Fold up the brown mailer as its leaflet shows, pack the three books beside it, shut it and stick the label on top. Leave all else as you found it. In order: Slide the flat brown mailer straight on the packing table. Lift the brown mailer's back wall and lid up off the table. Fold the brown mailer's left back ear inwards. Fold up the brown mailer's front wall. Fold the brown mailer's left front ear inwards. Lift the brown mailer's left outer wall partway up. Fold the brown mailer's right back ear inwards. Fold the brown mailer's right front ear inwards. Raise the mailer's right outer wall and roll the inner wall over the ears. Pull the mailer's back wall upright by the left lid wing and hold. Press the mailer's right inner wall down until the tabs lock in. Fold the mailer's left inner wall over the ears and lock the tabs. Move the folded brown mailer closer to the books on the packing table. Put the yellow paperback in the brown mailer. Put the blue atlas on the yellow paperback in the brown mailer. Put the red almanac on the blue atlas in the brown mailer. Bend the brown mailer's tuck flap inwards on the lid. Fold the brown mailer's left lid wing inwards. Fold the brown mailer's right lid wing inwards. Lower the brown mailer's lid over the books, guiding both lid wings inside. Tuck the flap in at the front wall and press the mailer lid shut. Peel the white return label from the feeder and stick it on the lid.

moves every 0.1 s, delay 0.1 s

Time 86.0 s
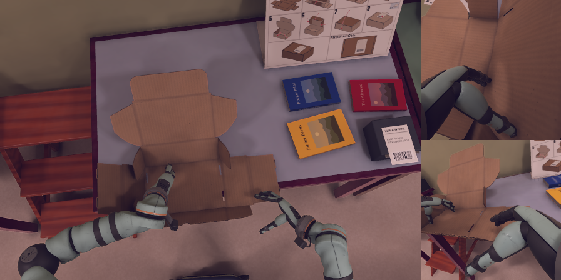C572 R527759279415551491492505600080t513490603i518588605m504590605e581758191 L455770302471594516459503409080t513510603i518413605m503411605e389726246

R499500501 Lt509485503
R498500501
Lt509486503
L498509499500500500500
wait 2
R500504487
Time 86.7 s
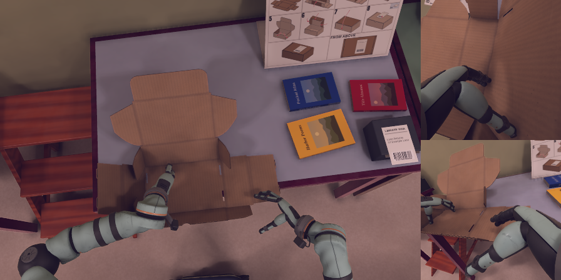C572 R527759279415551491492505600080t513490603i518588605m504590605e581758191 L455770302471594516459503409080t513511603i517413605m503411605e389726246

R502512467 Lt509486503
R495514461e488500456 Lt509487503
R483512468e480503466
R478505488e483505489 Lt509488503
R479496510
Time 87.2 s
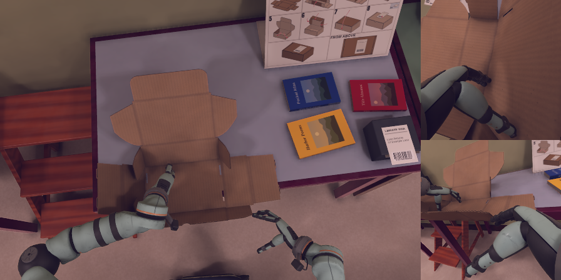C572 R525764266415551492493504600080t513490603i518588605m504590605e576758175 L455770302471594516459503409080t513511603i517413605m503411605e389726246

R483488526
R486484533
R482484531e493507541
R473486525i501503499
R465491515
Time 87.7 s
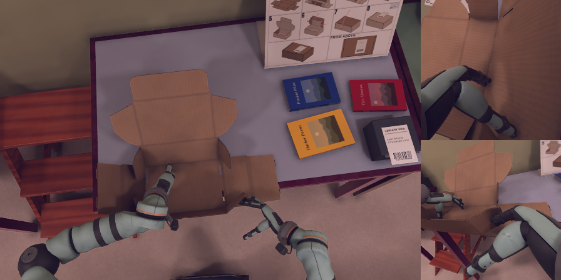C572 R514759276415551491492505600080t513490603i517587605m504590605e573762191 L455770302471594516459503409080t513511603i517414605m503411605e389726246

R461498504i501504499
R463506495e471508497 Li503512502
R469513488e477506486
R489508494e504499495
R515494509i500499500e526493512
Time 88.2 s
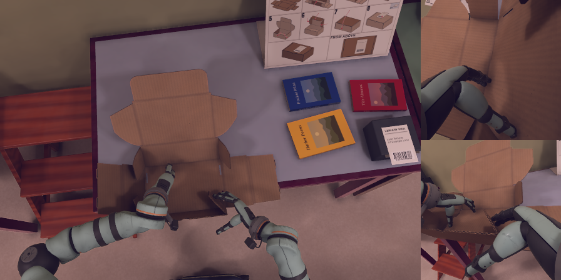C572 R495761277415551491492505600080t513490603i518591604m504590605e560766195 L455770302471594516459503409080t513511603i518414605m503411605e389726246

R534488517m500499500e532490517 Li502513503
R541490515i500499501e532489510
R543494507500502502500e527490495
R543498498501506504500e519493477
R541503490501510505500e509496463
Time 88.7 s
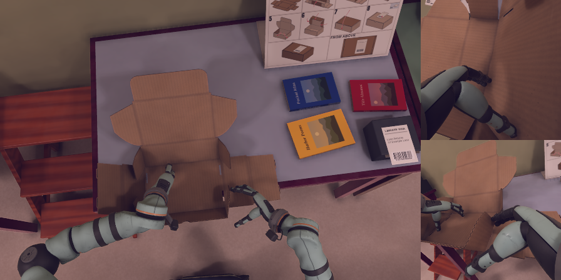C572 R512757283414550492493505600080t513490603i518590604m504590605e576761198 L455770302471594516459503409080t513511603i518414605m503411605e389726246

R538506484501512507500e500498455
R531508481502512509500e490499452
R523512480502512511500e481499453
R514516479503511511500e473498456
R507518478504510512500e468498460
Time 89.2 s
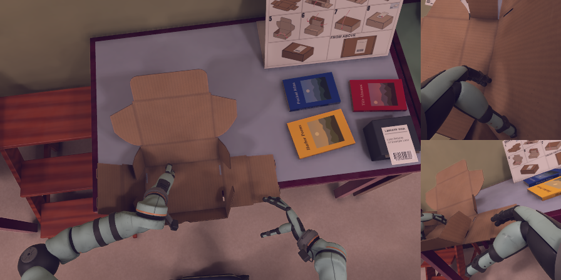C572 R532761275408536513514502599080t513490603i518589604m504590605e574759174 L455770302471594516459503409080t513511603i518414605m503411605e389726246

R503513483503507509500e474498473
R501506493
hold
hold
R499502501 Li502512502
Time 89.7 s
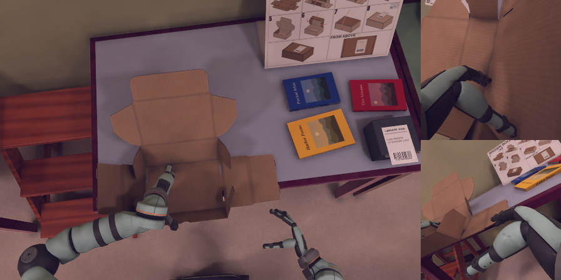C572 R534766268406524524525500597080t513490603i518589604m504590605e564758163 L455770302471594516459503409080t513511603i518414605m503411605e389726246

R499519503e506500503
R499535506e502503507
R498526514500501500500e497507514
R496508522500502500500 Lt508488503
R496500525500502499500
